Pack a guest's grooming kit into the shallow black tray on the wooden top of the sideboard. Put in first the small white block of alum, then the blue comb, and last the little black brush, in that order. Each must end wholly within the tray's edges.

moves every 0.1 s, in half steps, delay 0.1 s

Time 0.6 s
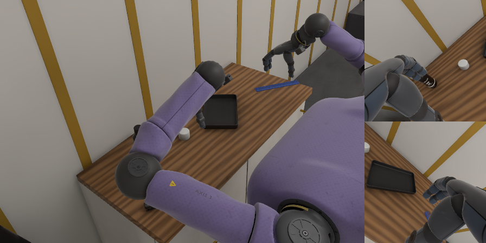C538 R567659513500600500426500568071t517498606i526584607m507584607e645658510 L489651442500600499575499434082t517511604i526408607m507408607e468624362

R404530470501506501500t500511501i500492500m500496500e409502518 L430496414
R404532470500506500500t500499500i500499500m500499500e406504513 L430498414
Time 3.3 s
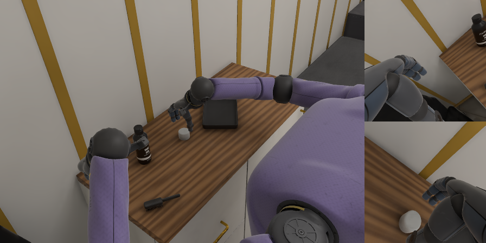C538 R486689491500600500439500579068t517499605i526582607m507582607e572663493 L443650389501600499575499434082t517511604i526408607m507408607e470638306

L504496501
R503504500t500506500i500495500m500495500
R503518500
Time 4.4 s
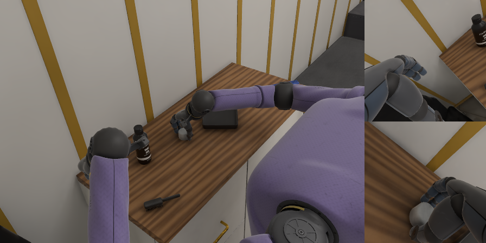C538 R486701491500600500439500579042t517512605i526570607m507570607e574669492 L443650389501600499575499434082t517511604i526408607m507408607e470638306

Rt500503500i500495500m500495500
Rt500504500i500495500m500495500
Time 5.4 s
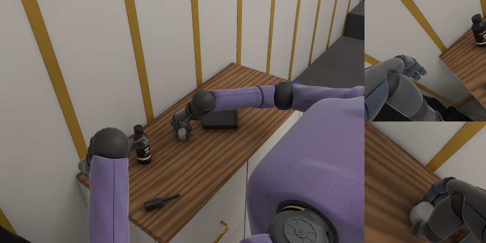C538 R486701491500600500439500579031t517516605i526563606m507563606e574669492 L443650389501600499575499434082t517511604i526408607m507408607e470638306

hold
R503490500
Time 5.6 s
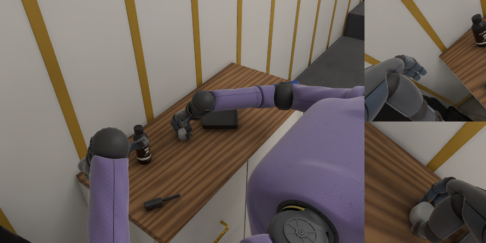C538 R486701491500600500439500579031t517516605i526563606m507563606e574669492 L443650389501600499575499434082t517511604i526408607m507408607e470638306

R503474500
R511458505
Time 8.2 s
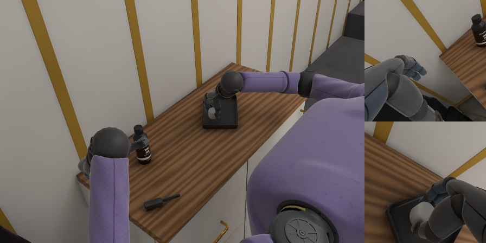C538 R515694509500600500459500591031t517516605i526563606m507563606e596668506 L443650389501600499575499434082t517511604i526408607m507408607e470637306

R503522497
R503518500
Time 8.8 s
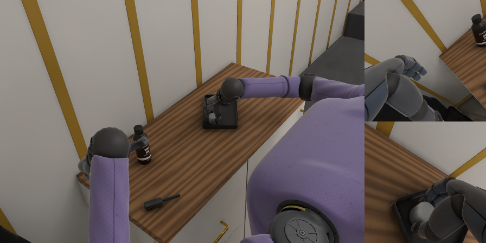C538 R515700509500600500459500591031t517516605i526563606m507563606e597671505 L443650389501600499575499434082t517511604i526408607m507408607e470637306

R503496500t501526493i500483494m500490498
Rt500509499i500494499m500497500
Rt500499500i500501500m500501500
R503492500t500497500i500503500m500503500
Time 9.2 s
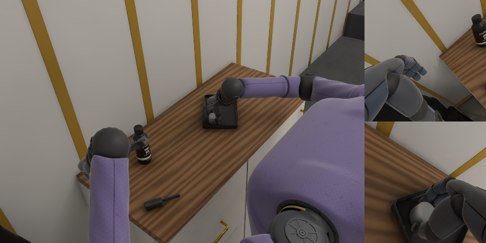C538 R515700509500600500459500591032t517516606i526563607m507563607e597671505 L443650390501600499575499434082t517511604i526408607m507408607e470637306

R503478500t500495500i500505500m500505500
R510460504t500493500i500508500m500508500
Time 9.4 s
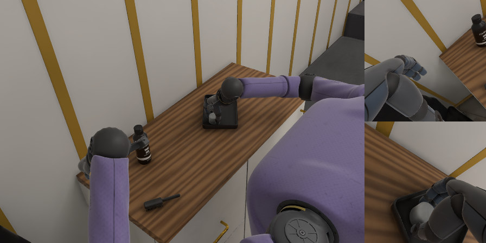C538 R515699509500600500459500591036t517513606i526565607m507565607e597671506 L443650390501600499575499434082t517511604i526408607m507408607e470637306

R535448522500502500500t500495500i500505500m500506500
R561450543500504500500t500498500m500503500
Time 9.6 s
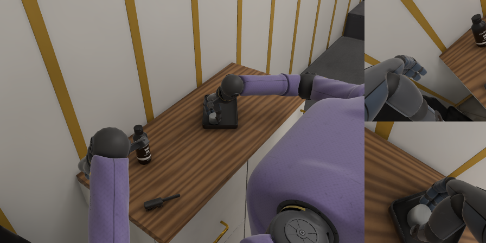C538 R516694510500600500459500591044t517510606i526570607m507570607e599669507 L443650389501600499575499434082t517511604i526408607m507408607e470637306

R580468558500506500500
R588488564500508500500e588486523
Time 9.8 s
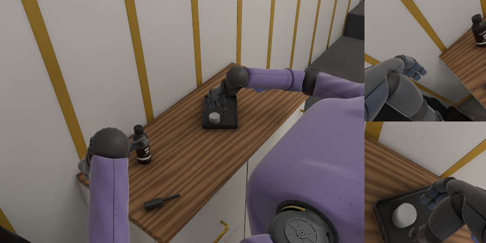C538 R523689515500600500461500592047t517508606i526571607m507571607e607667510 L443650389501600499575499434082t517511604i526408607m507408607e470637306

R592500565500508500500
R594500567500508500500
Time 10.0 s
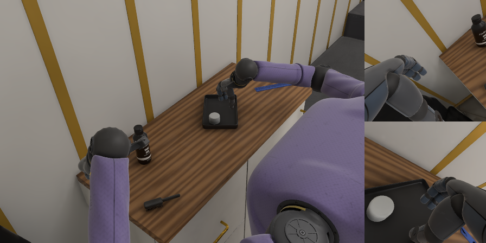C538 R533689522500600501464499593047t517509606i526571607m507571607e617665512 L443650390501600499575499434082t517511604i526408607m507408607e470637306

R594500567500508500500
R594500567501508501500
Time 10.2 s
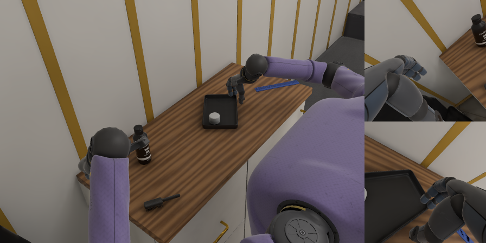C538 R543689529500600501466499594047t517509606i526571607m507571607e627664512 L443650390501600499575499434082t517511604i526408607m507408607e470637306

R592502565501508501500
R591500567500508500500
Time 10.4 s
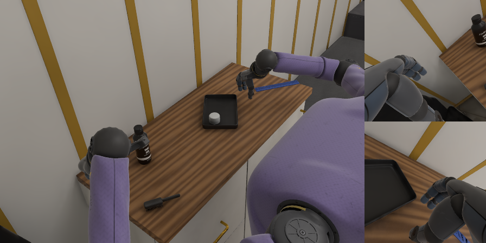C538 R553690537499600501469499595047t517509606i526571607m507571607e637663511 L443650390501600499575499434082t517511604i526408607m507408607e470637306

R591500567500508500500 L501498499
R592502565500508500500e570468484
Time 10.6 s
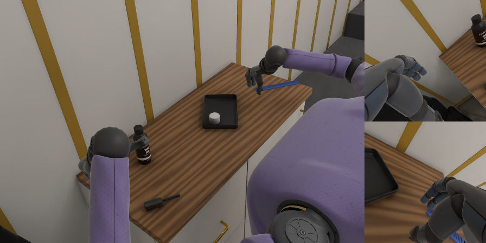C538 R562690544499600501472499596047t517509606i526571607m507571607e646660510 L443650390501600499575499434082t517511604i526408607m507408607e470637306

R592502565501508501500
R591500567501508501500
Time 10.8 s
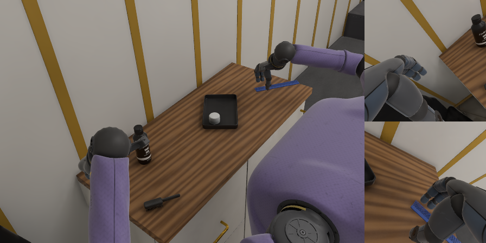C538 R572690551499600501475499597047t517509606i526571607m507571607e654656507 L443650390501600499575499434082t517511604i526408607m507408607e470637306

R582508558501506499500
R569514549501506499500
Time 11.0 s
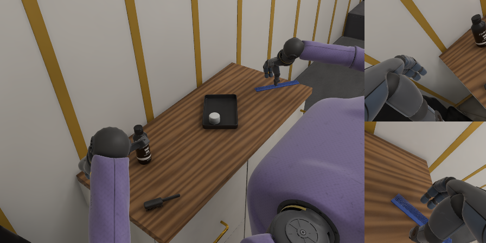C538 R582691558499600502477498597047t517509606i526571607m507571607e659654505 L443650390501600499575499434082t517511604i526408607m507408607e470637306

R542524528
R519528512
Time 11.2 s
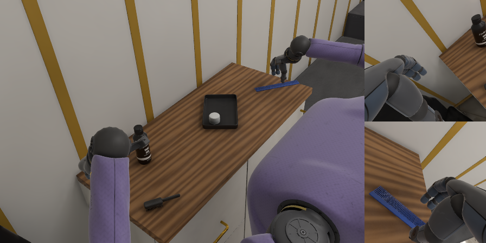C538 R589693563500600502479498598047t517509606i526571607m507571607e662653504 L443650390501600499575499434082t517511604i526408607m507408607e470637306

R507518501
hold
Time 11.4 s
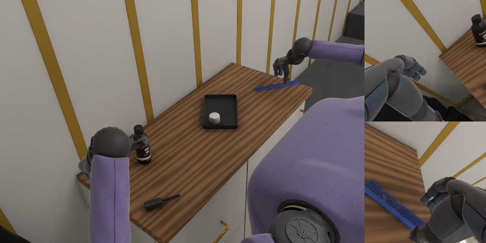C538 R590696564500600502479498598047t517509606i526571607m507571607e662653504 L443650390501600499575499434082t517511604i526408607m507408607e470637306

R500498497
hold
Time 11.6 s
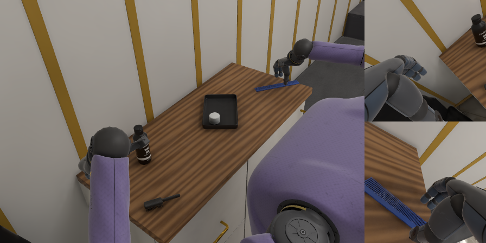C538 R590696564500600502479498598047t517509606i526571607m507571607e662653504 L443650390501600499575499434082t517511604i526408607m507408607e470637306

Rt500506500i500495500m500495500
R501502499500502500500
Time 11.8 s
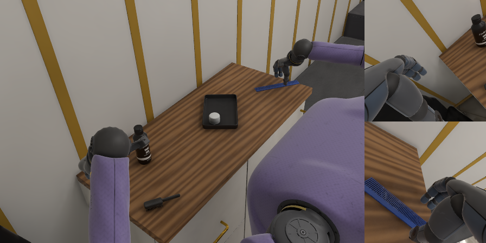C538 R590697564500600502479498598045t517510606i526571607m507571607e662653504 L443650390501600499575499434082t517511604i526408607m507408607e470637306

R501506496i500495500m500495500
R501510496501502501500t500504500i500495500m500495500
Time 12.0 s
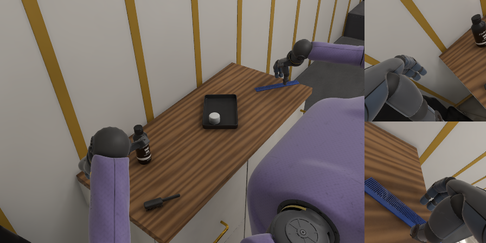C538 R590697564500600502480498598038t517514606i526567607m507567607e662653504 L443650390501600499575499434082t517511604i526408607m507408607e470637306

R500508497501504501500t500504500i500495500m500495500
R500508497
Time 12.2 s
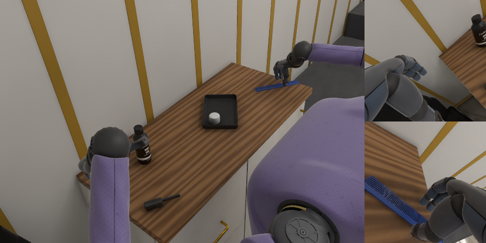C538 R590699564500600503481497598034t517515606i526565607m507565607e662653504 L443650390501600499575499434082t517511604i526408607m507408607e470637306

R500508497i500497499
R501508499t500502500i500499500
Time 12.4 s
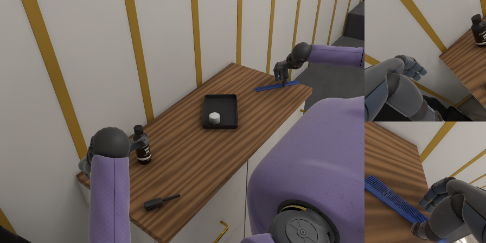C538 R589700564499600503482497598029t517517606i526562607m507562607e662654504 L443650390501600499575499434082t517511604i526408607m507408607e470637306

R501508499
R501508499
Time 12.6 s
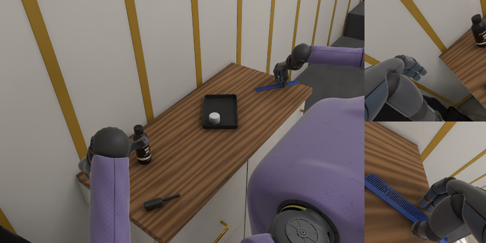C538 R589701564499600503481497598028t517518606i526562607m507562607e662654504 L443650390501600499575499434082t517511604i526408607m507408607e470637306

R501506499
R501498499
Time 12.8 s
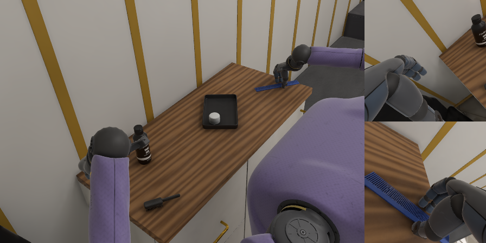C538 R589701564499600503481497598028t517518606i526562607m507562607e662654504 L443650389501600499575499434082t517511604i526408607m507408607e470637306

hold
hold
hold
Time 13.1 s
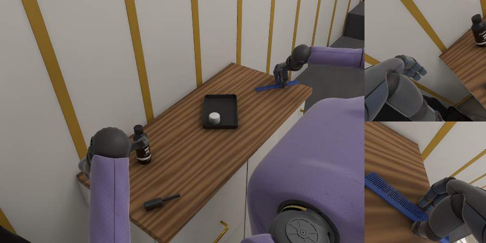C538 R589701564499600503481497598028t517518606i526562607m507562607e662654504 L443650390501600499575499434082t517511604i526408607m507408607e470637306

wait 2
Rt500504500i500496500m500496500
R500498500t500505500i500494500m500494500
Rt500505500
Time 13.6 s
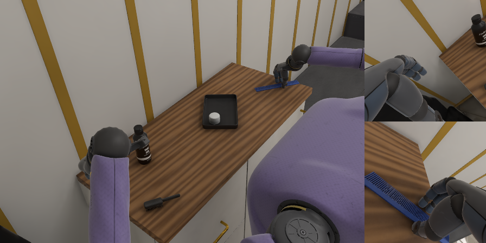C538 R589701564499600503481497598023t517520606i526559607m507559607e662654504 L443650390501600499575499434082t517511604i526408607m507408607e470637306

Rt500505500i500494500m500494500
R501498499t500500499i500494500m500499500
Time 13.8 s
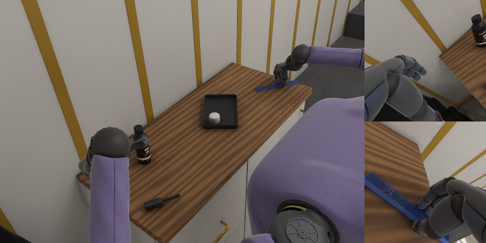C538 R589701564499600503482497598019t517520606i526556607m507556607e662654504 L443650390501600499575499434082t517511604i526408607m507408607e470637306

Rt500507498i500496498m500497499
Rt500508498i500496498
Ri500495498m500497499
Rt501506499
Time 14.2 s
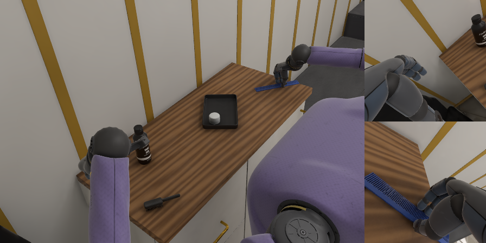C538 R589701564499600503481497598015t517524605i526554606m507554606e662654504 L443650390501600499575499434082t517511604i526408607m507408607e470637306

Rt501505499i500496499
Rt501506499m500499500
Rt501507498i500495498m500498499
R501496499t501508498
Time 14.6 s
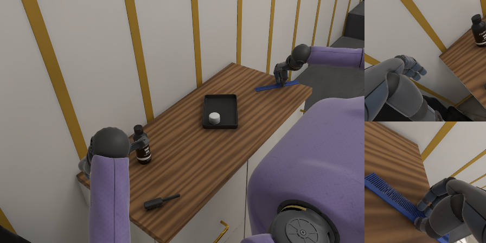C538 R589701564499600503481497598011t517526605i526553606m507553606e662654504 L443650390501600499575499434082t517511604i526408607m507408607e470637306

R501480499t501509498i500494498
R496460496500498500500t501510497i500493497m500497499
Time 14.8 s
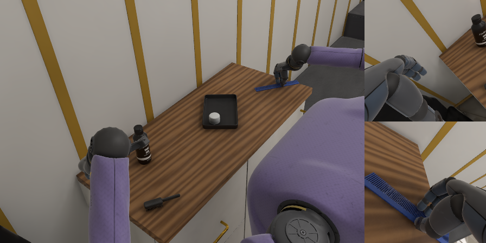C538 R589701564500600502481497598011t517526605i526553606m507553606e662654504 L443650390501600499575499434082t517511604i526408607m507408607e470637306

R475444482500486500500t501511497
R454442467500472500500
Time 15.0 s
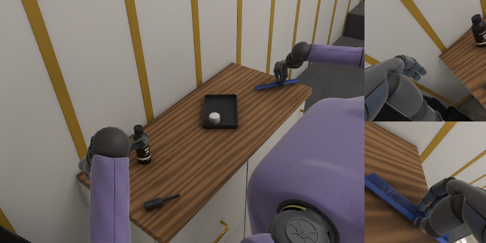C538 R588696563500600502480497598010t517527605i526553606m507553606e661654504 L443650390501600499575499434082t517511604i526408607m507408607e470637306

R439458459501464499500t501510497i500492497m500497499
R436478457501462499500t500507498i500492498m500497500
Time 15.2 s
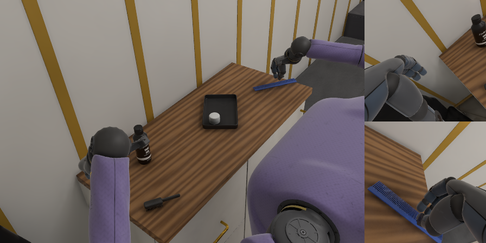C538 R582690560499600503468497595000t518536602i526549604m507549604e659654505 L443650390501600499575499434082t517511604i526408607m507408607e470637306

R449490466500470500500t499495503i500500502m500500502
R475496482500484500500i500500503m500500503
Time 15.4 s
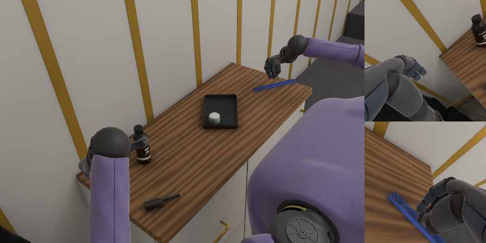C538 R576689555500600503456497590000t518538602i526546604m507546604e656655506 L443650390501600499575499434082t517511604i526408607m507408607e470637306

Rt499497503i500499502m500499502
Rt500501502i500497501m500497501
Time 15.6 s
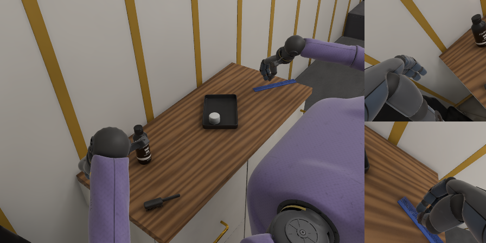C538 R574689554500600503452497588000t517533605i526547606m507547606e656656507 L443650390501600499575499434082t517511604i526408607m507408607e470637306

R504498501t500490501i500511500m500511500
R510500507500504500500t500478500i500524500m500522500
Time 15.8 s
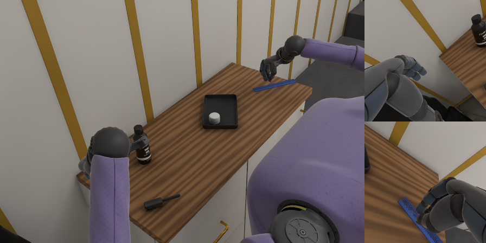C538 R574689554500600503452497588000t517533606i526546607m507546607e656656507 L443650390501600499575499434082t517511604i526408607m507408607e470637306

R517502511500506500500t500477500
R522504515500508500500i500516499m500515499
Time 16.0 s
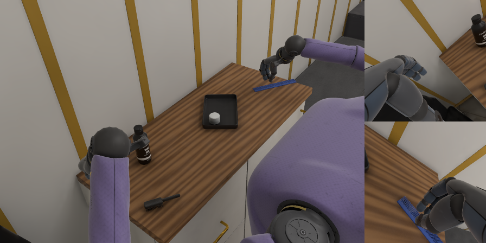C538 R575689555500600503453498588023t517521606i526560607m507560607e657655506 L443650390501600499575499434082t517511604i526408607m507408607e470637306

R523504516500508500500t500492499m500507499
R523504516500508500500i500503500m500503500
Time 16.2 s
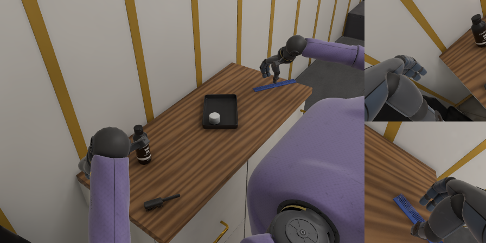C538 R577690557500600503456498590042t517511606i526569607m507569607e658655506 L443650390501600499575499434082t517511604i526408607m507408607e470637306

R523502516500510503500
R523502516500510503500
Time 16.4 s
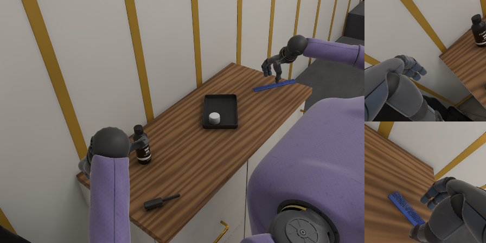C538 R579691559500600503459498591045t517510605i526571606m507571606e659655505 L443650390501600499575499434082t517511604i526408607m507408607e470637306

R523504516500510500500
R523504516500510500500
